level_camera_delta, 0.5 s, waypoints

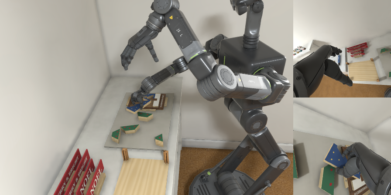R -143 954 1307, 0 100 0, -74 0 67, 24, tips 15 20 124, 15 73 125, 6 45 63, -10 42 56, -22 42 51. L -60 420 855, 0 100 0, 98 0 20, 96, tips 15 12 123, 21 -106 124, 4 -106 125, -13 -107 122, -28 -104 102. Base. Camera 1040, -5 56 83, 100 9 0

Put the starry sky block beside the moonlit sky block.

R488505576500589499485t501519496i502481496m500500500r500500500l500500500 L500500500 B500500500
